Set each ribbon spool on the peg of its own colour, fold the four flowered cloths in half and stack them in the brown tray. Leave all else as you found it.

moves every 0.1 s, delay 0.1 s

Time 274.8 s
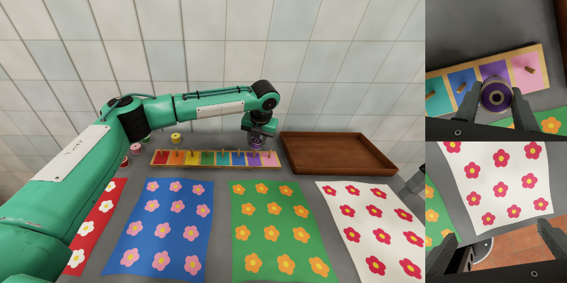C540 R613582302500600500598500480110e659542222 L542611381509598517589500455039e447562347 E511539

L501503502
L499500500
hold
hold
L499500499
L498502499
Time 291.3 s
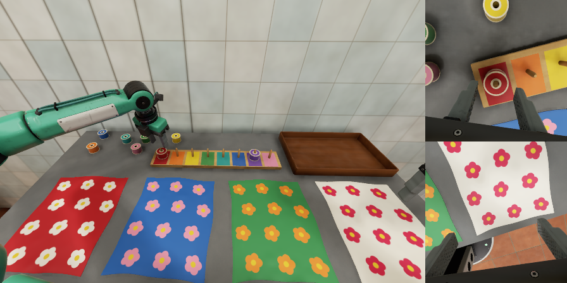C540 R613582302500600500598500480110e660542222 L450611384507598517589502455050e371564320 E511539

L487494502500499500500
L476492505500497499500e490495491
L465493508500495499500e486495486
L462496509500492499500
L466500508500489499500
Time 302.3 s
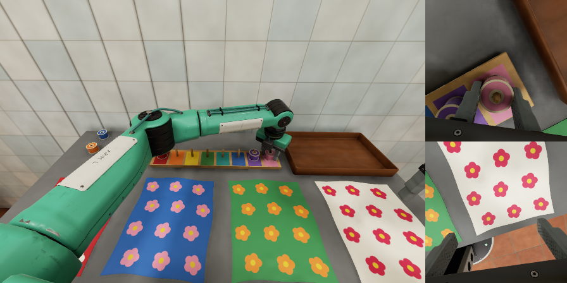C540 R613582302500600500598500480110e659542222 L558625381512598515575501434040e461570344 E511539

L499499499500500500510
L499499499500500500509
hold
hold
L499496500
L499490500
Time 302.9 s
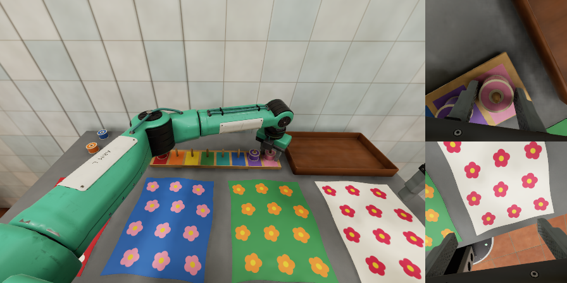C540 R613582302500600500598500480110e659542222 L558625381512598515575501434049e462569344 E511539

L499482499
L498476499e500487500
Re500500502 L499474500e502484501
L499475500
L499482499
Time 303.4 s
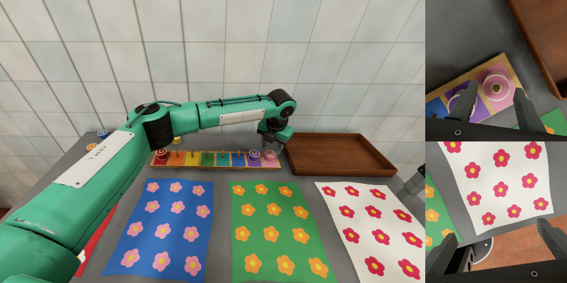C540 R613582302500600500598500480110e660542222 L558613381512598515575501434049e461563345 E511539

L499489499
hold
hold
hold
L489497502500499500517
L478494504501497500500
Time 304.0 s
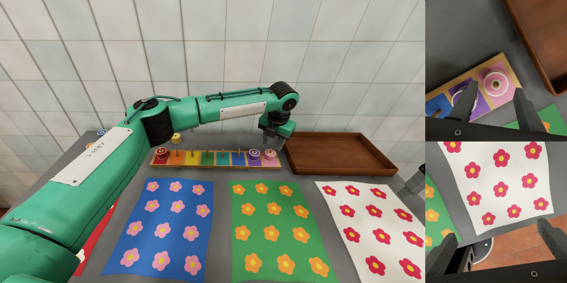C540 R613582302500600500598500480110e659542222 L557611381512598515575501434049e460562345 E511539

L464491507501495500500
L455492509500494500500
L450495510499494500500e459499504
L450498510499494500500e456498501
L450499510500494500500e459500500
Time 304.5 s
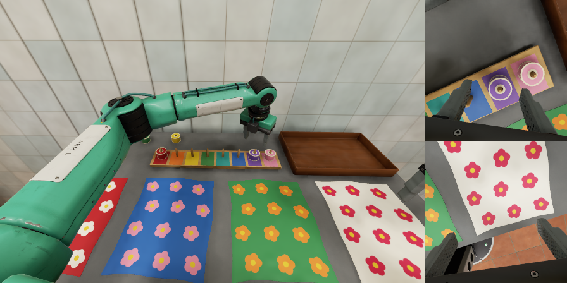C540 R613583302500600500598500480110e660542222 L536609386511598517581501442066e439561347 E511539

L450500510500495500500e460501498
L450499510500495500500
L450499510500495500500
L450499510500496500500
L450500510500496500500
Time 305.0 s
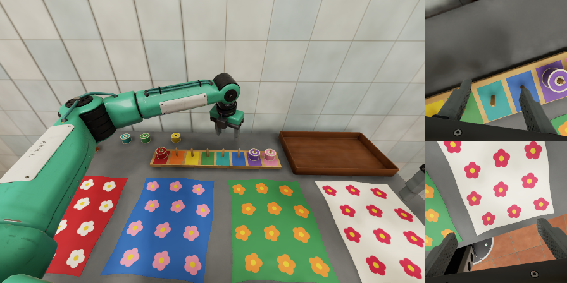C540 R613582302500600500598500480110e660542222 L508608392510598518587501450066e417561345 E511539

L450500509500496500500e465501491
L450499509499496500500e466499490
L449499510500496500500e468499488
L449500511500496500500e469501487
L450500510500496500500e471501487
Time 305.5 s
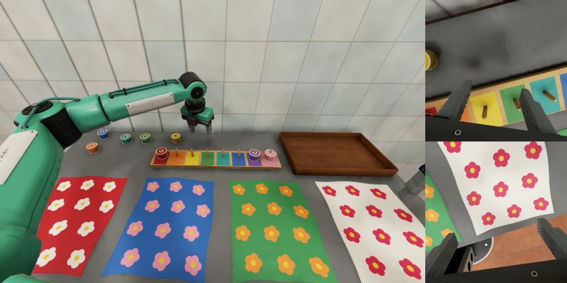C540 R613582302500600500598500480110e660543222 L484608397509598519590500456066e398562338 E511539

L450499510500496501500
L450500509500495501500
L451501510500495500500
L450500510500495500500
L450500510500495500500e479500486
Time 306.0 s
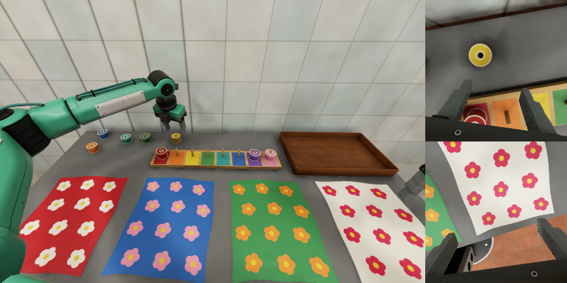C540 R613582302500600500598500480110e660542222 L458609403507598519593500464066e383563330 E511539

L450501510500495500500e480498486
L450502509500495500500
L452507509500494500500
L456514508500494500500
L465515507500495501500
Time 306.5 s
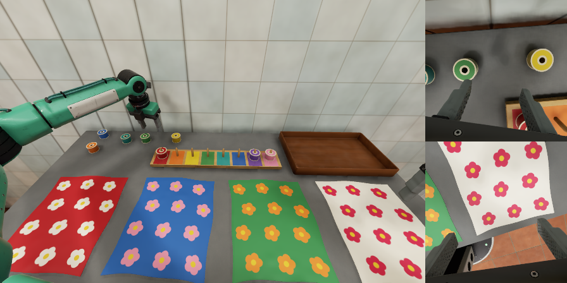C540 R613582302500600500598500480110e660542222 L432611409506598519596500473066e374564322 E511539

L474512505500496501500
L487506502
hold
hold
hold
hold
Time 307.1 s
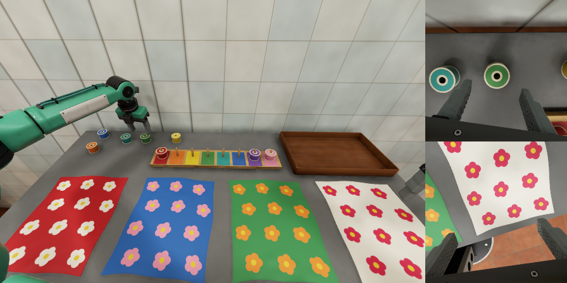C540 R613582302500600500598500480110e660542222 L423616411504598519598501478066e372565321 E511539

hold
hold
L501499499
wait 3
L499503500
L500508502500499499500
L500514504
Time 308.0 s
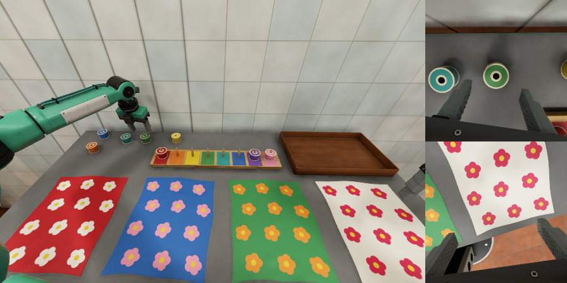C540 R613582302500600500598500480110e660542222 L423617412504598519598500478066e372566321 E511539

L501518505e506505505
L501520504e506504505
L501519504
L501515502
L500511501
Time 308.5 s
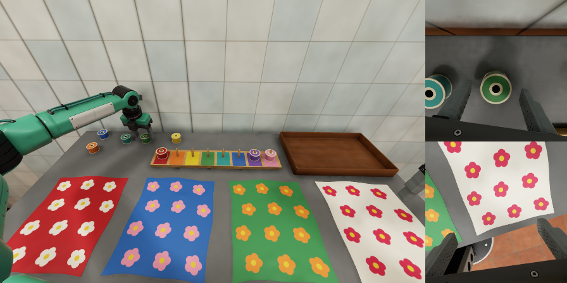C540 R613582302500600500598500480110e660542222 L424628414505598519598500479066e375569323 E511539

hold
hold
hold
L500499499501500500496
hold
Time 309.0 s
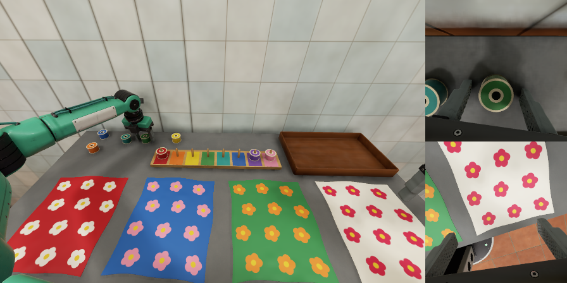C540 R613582302500600500598500480110e660542222 L424629415504598520598500479062e375570323 E511539

L500499499500500500496
hold
L500499500500500500496
hold
L500499499500500500496
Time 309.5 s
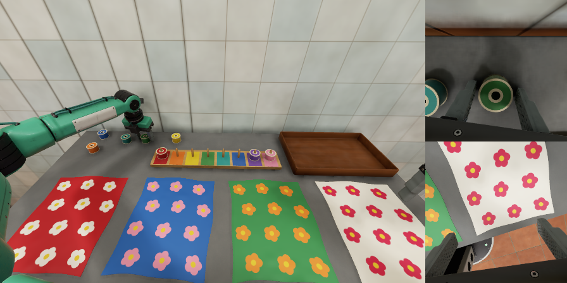C540 R613582302500600500598500480110e660542222 L424629415504598520598500479054e375570323 E511539

hold
L500499499500500500496
hold
L500499499500500500496
hold
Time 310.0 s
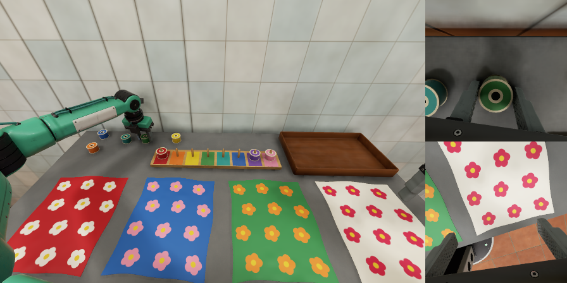C540 R613582302500600500598500480110e660542222 L424629415504598520598500479042e375570323 E511539

L500499499500500500496
hold
L499499499500500500496
hold
L500499499501500500496
L500499499
L500499499500500500505
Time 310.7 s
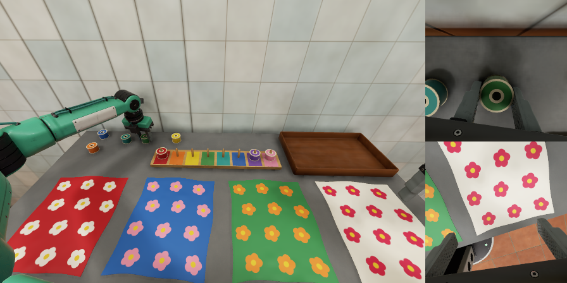C540 R613582302500600500598500480110e660542222 L424629415504598520598500479040e375570323 E511539

hold
hold
L500489499
L500477498
L502464495
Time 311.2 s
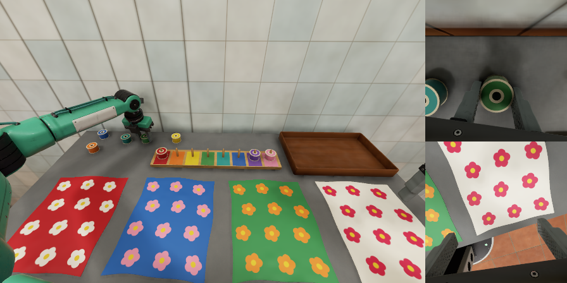C540 R613582302500600500598500480110e660542222 L424625414504598520598500479040e374568323 E511539

L506459491500502500500
L520461489500505500500e503485504
L534472488499508500500
L543484487499509500500
L546492485500510500500
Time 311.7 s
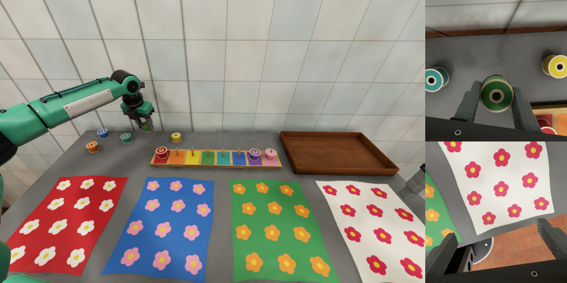C540 R613581302500600500598500480110e660542223 L435608410506598519596500470040e376562325 E511539

L545497482500509500500
L545498480500509500500e516498512
L545499480500508500500e517497513
L545499480500508500500e519499513
L545500479499508500500e520501513
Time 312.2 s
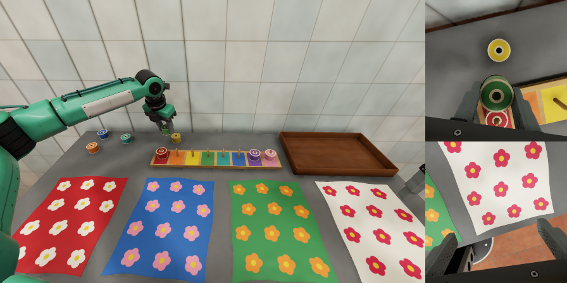C540 R613582302500600500598500480110e660543222 L459608400508598518590501455040e384562330 E511539

L545499479499508500500e522500514
L544499479500507500500e524500514
L544499479500507500500e524501513
L544501479500507500500e525501513
L543503480500506500500e527502513
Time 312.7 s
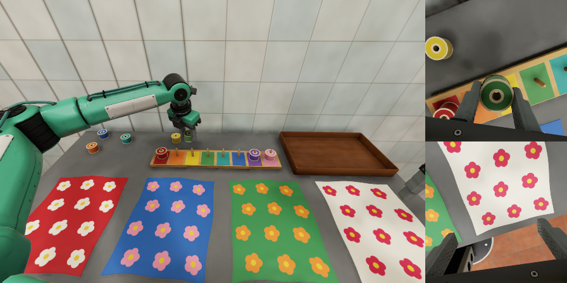C540 R613582302500600500598500480110e660542222 L483608389510598516582501443040e396561337 E511539

L534506484500505500500e523503510
L524507488500504499500
L511504494
hold
hold
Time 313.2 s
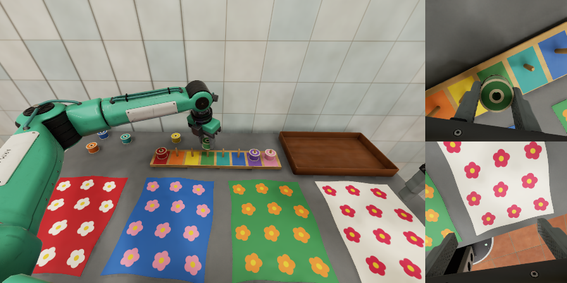C540 R613582302500600500598500480110e660542222 L496611383511598516578501438040e403563340 E511539

hold
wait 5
L498500499
L498502499
L498504499
L499505499
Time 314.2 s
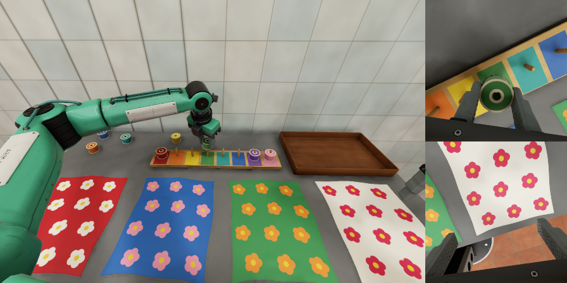C540 R613582302500600500598500480110e660542222 L496612383511598515579501438040e403563340 E511539

L499506499
L499507499
L499508499
L499508499
L499509499
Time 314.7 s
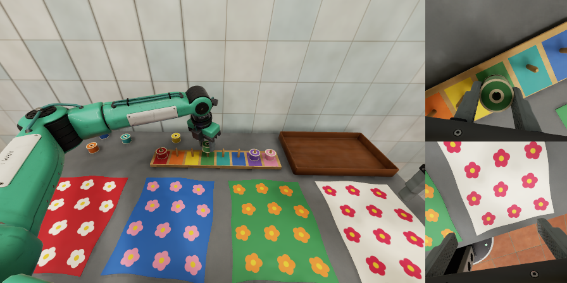C540 R613582302500600500598500480110e660542222 L496616383511598515579501438040e403565340 E511539

L499510499
L499510499
L499510499
L499509499
L499508499
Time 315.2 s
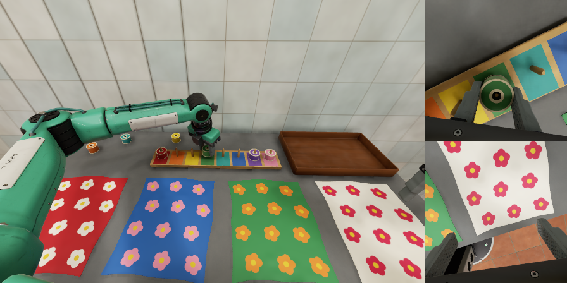C540 R613582302500600500598500480110e660542222 L496622383511598515579501438040e403568340 E511539

L499506500
L499505500
hold
hold
hold
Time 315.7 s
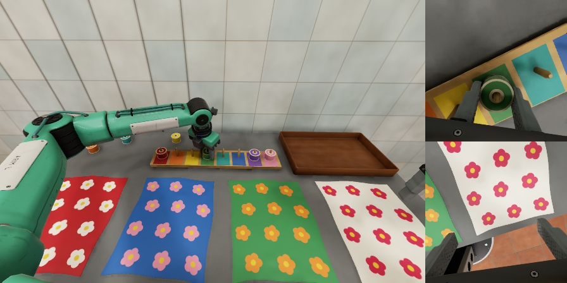C540 R613582302500600500598500480110e660542222 L496625383511598515579501438040e403570340 E511539

L499499499500500500510
L499499499500500500509
hold
hold
L500496499
L500491499
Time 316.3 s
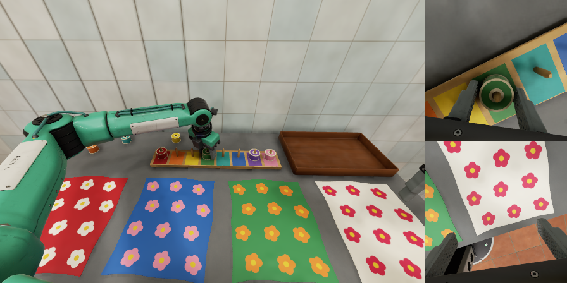C540 R613582302500600500598500480110e660542222 L496624383511598515579501438049e403569340 E511539

L499484499
L499477499e501488501
L499474500e503485502
L499474500
L499481499
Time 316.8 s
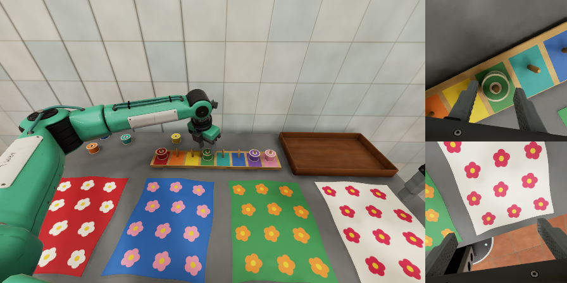C540 R613582302500600500598500480110e660543222 L496614383511598515579501438049e403563340 E511539

hold
L499498499
hold
hold
L489496502500498500517
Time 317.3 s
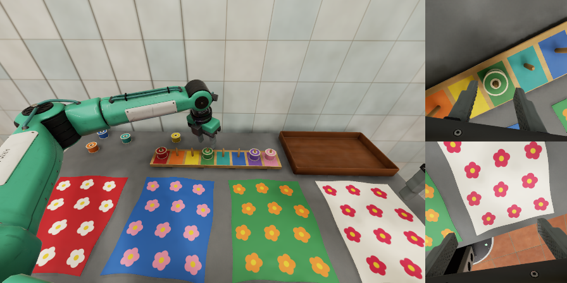C540 R613582302500600500598500480110e660542222 L496610383511598515579501438049e403562340 E511539

L477493506500497500500
L464492510500495500500
L454493513500493500500
L449495514500491500500e470497484
L448498514500491500500e472497484
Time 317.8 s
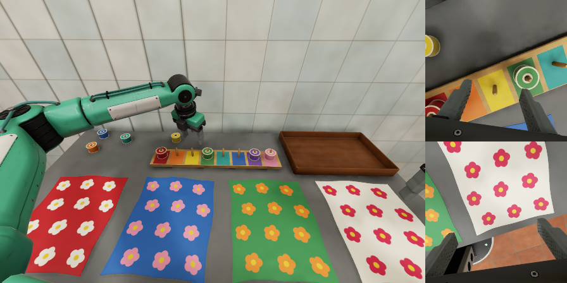C540 R613582302500600500598500480110e660542222 L477608389509598516585501447066e390562334 E511539

L450499514500492500500e474500484
L449500514500492500500e474502483
L449500514500491500500e477501484
L449500514500491500500e479501484
L449500514501491500500e481501485
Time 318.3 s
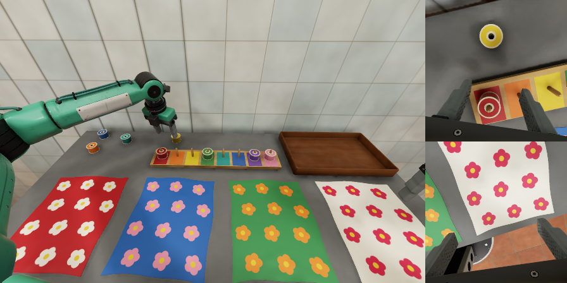C540 R613582302500600500598500480110e660542222 L450608397507598517592500461066e377562325 E511539

L450500514501492500500e483501486
L450500514500492500500e486501487
L450500514500491500500e488501489
L450501513500491501500e490501490
L450503513500492501500e491501491
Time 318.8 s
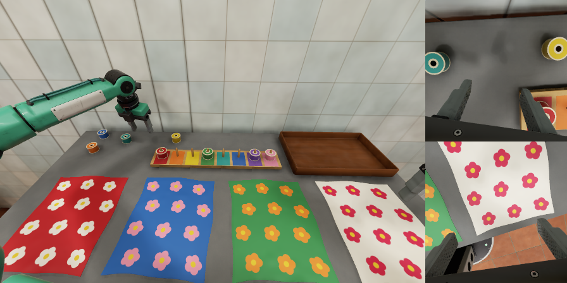C540 R613582302500600500598500480110e660542222 L421609406504598518597500477066e368562318 E511539

L452508513501492500500e493502493
L454513512501492500500
L464515509500494500500
L474513506500496500500
L487506503
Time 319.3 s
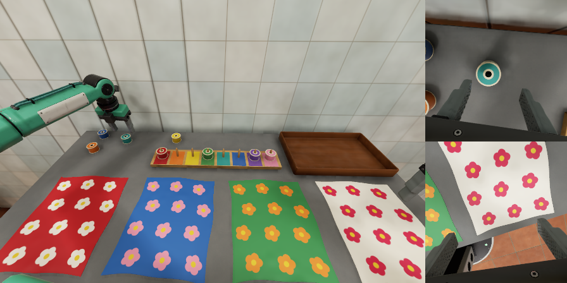C540 R613582302500600500598500480110e660542222 L402616411503598519599499488066e365564314 E511539

L496501500
hold
hold
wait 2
L501499499
hold
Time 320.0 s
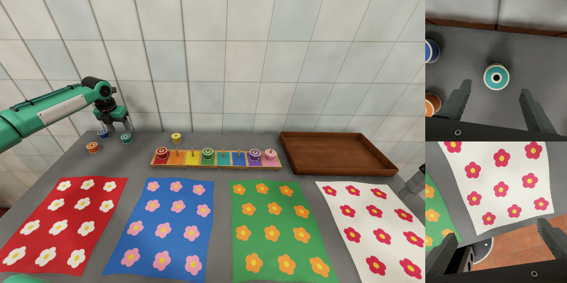C540 R613582302500600500598500480110e660542222 L402616411503598519599500488066e365564314 E511539

L501499499
hold
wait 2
L500503500
L500508501
L500514503501499501500
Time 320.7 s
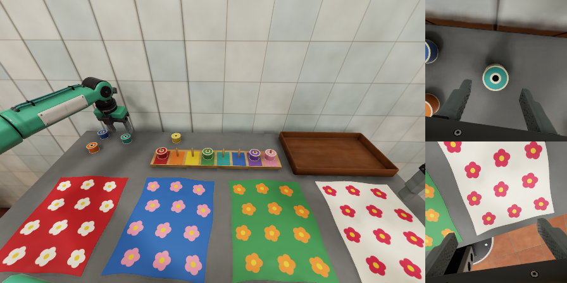C540 R613582302500600500598500480110e660542222 L402618412503598519599500488066e366565314 E511539

L500518504
L500520504
L500519503
L500515502
L500511501
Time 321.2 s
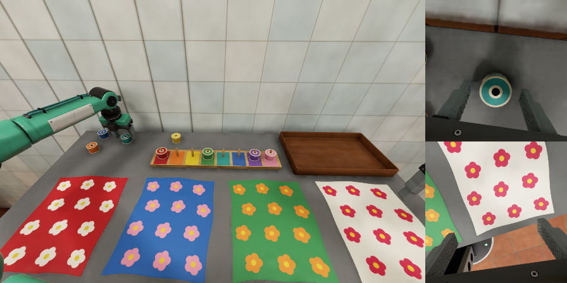C540 R613582302500600500598500480110e660542222 L402628414502598520599501489066e367569316 E511539

L500505500
hold
L500499499
L500499499500500500496
hold
L500499499500500500496
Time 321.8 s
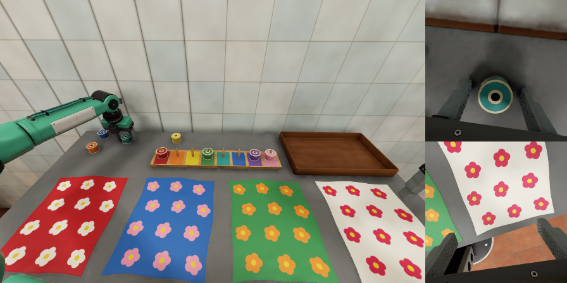C540 R613582302500600500598500480110e660542222 L402629414502598520599501489062e368569316 E511539

hold
L500499499500500500496
hold
L500499499500500500496
hold
